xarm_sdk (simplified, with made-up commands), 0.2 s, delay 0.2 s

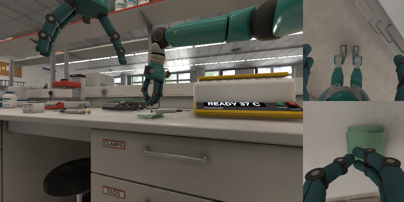R 629 -252 61, 27 7 -96, -91 -29 -28, 0, tips 0 -7 145, 12 6 147, -12 7 147. L 482 -37 168, 0 0 -100, 0 -100 0, 126, tips 0 75 145, 12 -74 147, -12 -74 147. Camera 174 -39 65, 90 -44 0, -44 -90 0
right.set_servo_cartesian([629.0, -251.7, 61.4, -163.5, -0.7, -72.3])
right.set_gripper_position(0)
right.move_thumb(0.0, -6.6, 145.3)
right.move_index(11.5, 6.4, 146.9)
right.move_middle(-11.5, 7.1, 146.9)
left.set_servo_cartesian([481.6, -36.9, 167.5, 180.0, 0.0, 0.0])
left.set_gripper_position(850)
left.move_thumb(0.0, 75.1, 145.5)
left.move_index(11.5, -74.1, 146.5)
left.move_middle(-11.5, -74.1, 146.5)

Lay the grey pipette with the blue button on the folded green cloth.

right.set_servo_cartesian([628.3, -250.9, 46.8, -163.6, -0.5, -72.1])
right.move_thumb(0.0, 1.8, 141.7)
right.move_index(11.5, -1.0, 144.0)
right.move_middle(-11.5, 0.3, 144.0)
left.set_servo_cartesian([481.8, -37.0, 167.5, 180.0, 0.0, 0.0])
